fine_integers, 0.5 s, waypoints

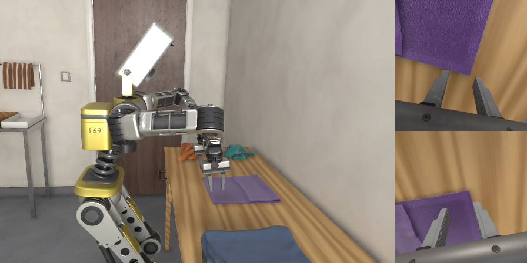R 413 -84 842, 13 1 -99, -99 -3 -13, 40. L 405 163 842, 13 1 -99, -99 -3 -13, 40. Base. Camera 167 -1209 1363, 13 96 -24, 99 -12 5
41256,-8413,84182,-21902,21153,-1330,3968,40519,16327,84177,-21872,21156,-1266,4003,0,0,0

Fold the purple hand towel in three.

41297,-8427,78254,-21859,21312,-1284,3969,40453,16314,78260,-21876,21321,-1351,4003,-8,0,0
